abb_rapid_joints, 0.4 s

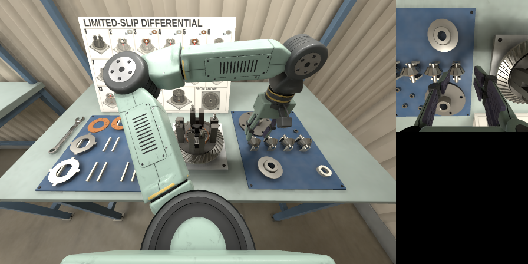R joints -32 112 69 121 60 96 86, 527 -208 102, 0 1 -100, 1 100 1, 50. Torso joints 589. Base. Head 0 50. Camera 233 0 458, 64 0 -77, 0 -100 0
MoveAbsJ [-32.3,111.9,69.1,120.9,60.4,95.8,86.4], vmax, fine, tool0;
g_MoveTo 50.1;
Set_torso [589.2];
Set_base [0.0,0.0,0.0];
Set_head [0.0,50.0];

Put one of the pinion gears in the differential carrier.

MoveAbsJ [-30.3,111.2,71.4,121.5,62.3,93.6,84.9], vmax, fine, tool0;
